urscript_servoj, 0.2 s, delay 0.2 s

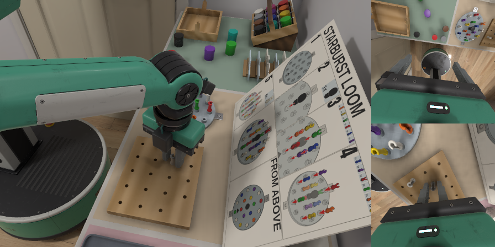R joints 92 36 -107 82 -86 74 -25, 676 -232 834, 0 0 -100, 94 -34 0, 22. L joints 110 37 -87 101 -71 102 -114, 551 155 1119, 0 0 -100, 0 -100 0, 110. Torso joints 576. Camera 756 -556 1302, -12 67 -73, 98 22 4
servoj([1.6120, 0.6304, -1.8761, 1.4318, -1.5010, 1.2908, -0.4353]) # right
rq_move(204) # right
servoj([1.9177, 0.6509, -1.5171, 1.7579, -1.2473, 1.7731, -1.9941]) # left
rq_move(0) # left
set_torso([0.576])

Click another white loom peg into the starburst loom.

servoj([1.6076, 0.6285, -1.8769, 1.4301, -1.5034, 1.2869, -0.4345]) # right
rq_move(255) # right
